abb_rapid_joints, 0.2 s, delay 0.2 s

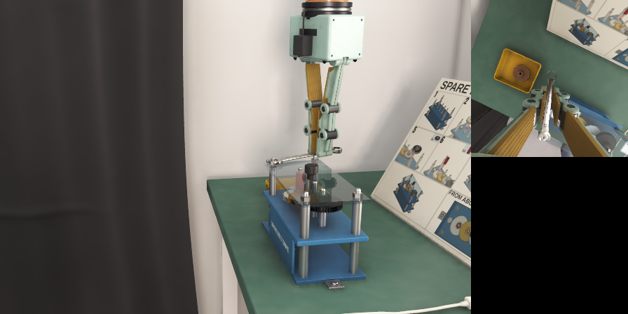R joints 44 55 68 1 56 27, 746 -675 154, 2 0 -100, -95 -31 -2, 12. Torso joints 202. Base. Camera -143 -348 370, 95 -17 -25, -18 -98 0
MoveAbsJ [43.6,55.2,68.1,0.9,55.6,27.5], vmax, fine, tool0;
g_MoveTo 12.0;
Set_torso [202.0];
Set_base [0.0,0.0,0.0];

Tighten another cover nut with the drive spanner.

MoveAbsJ [43.1,56.8,64.6,0.0,58.5,24.9], vmax, fine, tool0;
g_MoveTo 0.0;
Set_base [-0.5,0.0,-0.2];
